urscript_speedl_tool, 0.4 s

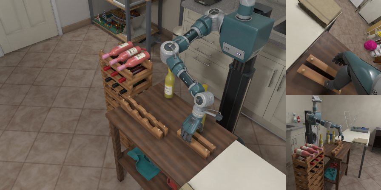R 253 1052 862, 23 95 21, -73 31 -61, 68, tips 17 5 124, 21 88 125, 4 88 125, -12 89 121, -28 91 109. Base. Camera 1146, -1 67 74, 100 1 0

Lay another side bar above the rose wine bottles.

speedl(in_tool([0.007, 0.012, 0.037, 0.02, 0.00, -0.06]), a=5)
rq_move(73)
set_thumb([0.000, 0.000, 0.000])
set_index([0.000, 0.000, 0.000])
set_middle([0.000, 0.000, 0.000])
set_ring([0.000, 0.000, 0.000])
set_little([0.000, 0.000, 0.000])
set_base([0.000, 0.000, 0.000])
